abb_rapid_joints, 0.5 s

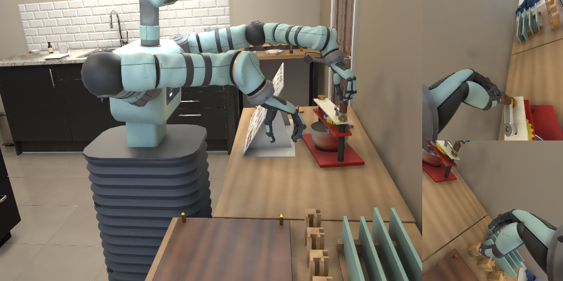R joints 52 107 -43 120 105 -57 42, 450 -369 252, 0 0 -100, 98 20 0, 39, tips 12 13 104, 20 65 105, 5 66 105. L joints 100 33 -83 59 117 -59 16, 644 10 237, 0 0 -100, -71 71 0, 1, tips 13 -32 104, 19 -46 105, 5 -46 105. Torso joints 264. Base. Camera 438 -1272 605, -17 92 -36, 99 15 -7
T_ROB_R: MoveAbsJ [51.6,107.0,-43.1,120.1,105.2,-57.3,41.9], vmax, fine, tool0;
T_ROB_R: g_MoveTo 39.5;
T_ROB_R: Set_thumb [12.4,13.4,104.2];
T_ROB_R: Set_index [19.9,65.5,105.1];
T_ROB_R: Set_middle [4.9,65.6,105.4];
T_ROB_L: MoveAbsJ [100.2,33.5,-82.5,58.6,117.4,-59.4,15.8], vmax, fine, tool0;
T_ROB_L: g_MoveTo 1.3;
T_ROB_L: Set_thumb [13.3,-31.9,103.6];
T_ROB_L: Set_index [19.4,-45.9,104.9];
T_ROB_L: Set_middle [5.5,-45.7,104.5];
Set_torso [264.4];
Set_base [0.0,0.0,0.0];

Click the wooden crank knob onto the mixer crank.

T_ROB_R: MoveAbsJ [51.9,106.0,-43.0,119.5,105.0,-58.3,42.3], vmax, fine, tool0;
T_ROB_R: g_MoveTo 39.4;
T_ROB_R: Set_thumb [12.5,13.2,104.2];
T_ROB_R: Set_index [19.9,65.7,105.1];
T_ROB_R: Set_middle [4.9,65.6,105.3];
T_ROB_L: MoveAbsJ [98.5,32.6,-82.5,57.6,116.3,-58.1,14.8], vmax, fine, tool0;
T_ROB_L: g_MoveTo 4.7;
T_ROB_L: Set_thumb [12.4,-30.6,104.0];
T_ROB_L: Set_index [20.2,-49.1,106.0];
T_ROB_L: Set_middle [5.9,-47.5,105.6];
Set_base [0.1,0.2,0.0];
